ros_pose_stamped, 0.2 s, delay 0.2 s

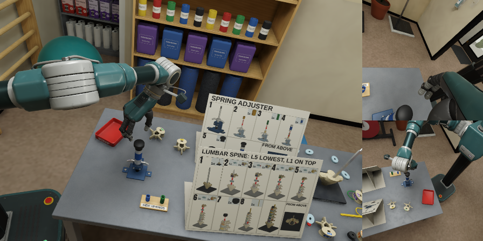R 544 -132 229, 1 0 -100, -90 -44 -1, 53, tips 15 13 124, 24 80 126, 6 81 125, -10 40 66, -22 39 60. Base. Camera 426 -710 846, 31 67 -67, 95 -27 16
pose: {position: {x: 0.5438, y: -0.1317, z: 0.2290}, orientation: {x: -0.849, y: 0.528, z: -0.002, w: 0.002}}
gripper: {position: 0.0526}
thumb: {thumb_x: 0.0152, thumb_y: 0.0132, thumb_z: 0.1245}
index: {index_x: 0.0238, index_y: 0.0805, index_z: 0.1255}
middle: {middle_x: 0.0061, middle_y: 0.0810, middle_z: 0.1253}
ring: {ring_x: -0.0101, ring_y: 0.0401, ring_z: 0.0660}
little: {little_x: -0.0216, little_y: 0.0389, little_z: 0.0596}
base: {forward: 0.0000, left: 0.0000, turn_left: 0.000}

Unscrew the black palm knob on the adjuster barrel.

pose: {position: {x: 0.5471, y: -0.1346, z: 0.2063}, orientation: {x: -0.594, y: 0.804, z: 0.000, w: 0.002}}
gripper: {position: 0.0484}
thumb: {thumb_x: 0.0152, thumb_y: 0.0150, thumb_z: 0.1241}
index: {index_x: 0.0238, index_y: 0.0791, index_z: 0.1252}
middle: {middle_x: 0.0060, middle_y: 0.0789, middle_z: 0.1258}
ring: {ring_x: -0.0098, ring_y: 0.0401, ring_z: 0.0667}
little: {little_x: -0.0211, little_y: 0.0389, little_z: 0.0589}
base: {forward: 0.0000, left: 0.0001, turn_left: 0.000}
